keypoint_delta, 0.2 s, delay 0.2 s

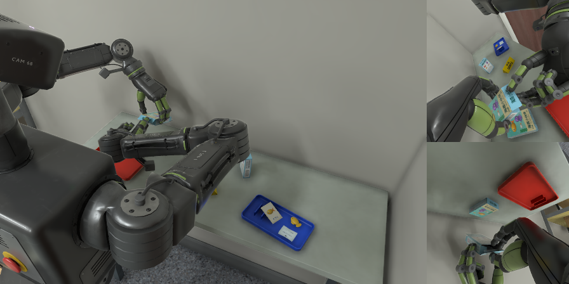R -208 628 825, 36 -10 93, -46 85 27, 12, tips 15 33 124, 24 60 125, 6 60 125, -10 40 66, -22 39 59. L -185 635 872, 3 100 -7, -87 6 49, 51, tips 17 -14 124, 24 -81 126, 7 -80 125, -10 -43 56, -22 -42 51. Base. Camera 773, 1 65 76, 100 -1 0

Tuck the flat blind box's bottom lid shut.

R500501500498504501502496499t500500500i500500500m500500500r500500499l500500500 L500500500513499493488501507t500483497i499507499m500509498r500500500l500500500 B500500500
